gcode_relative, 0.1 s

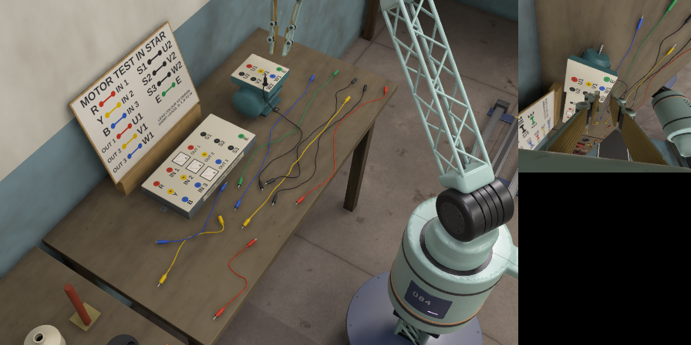R -259 -764 1038, 48 15 -87, -26 96 2, 27. Base. Camera 1029 17 2281, -51 -35 -78, -55 83 -1

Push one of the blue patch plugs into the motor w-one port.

G91 G1 X-11.7 Y3.9 Z-0.9 A-1.7 B5.8 C0.4 S27.1
